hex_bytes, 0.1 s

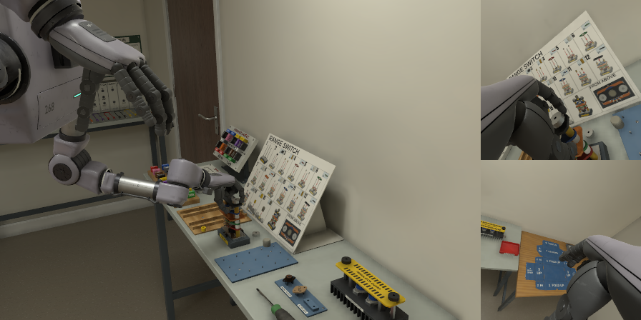R -163 153 598, 0 100 0, 99 0 -11, 96, tips 15 -12 123, 26 105 124, 5 106 125, -16 106 122, -40 102 103. L -49 605 1302, 25 94 23, -71 34 -62, 27, tips 15 -18 124, 23 -78 126, 5 -43 74, -11 -40 66, -27 -38 59. Base. Camera 752, -1 33 94, 100 4 0

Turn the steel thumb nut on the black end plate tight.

8008008008008008000008008008008008008008008008008008008008008008007E98447E5800800800BAC800800800800800800800800800800800800800800800800800800
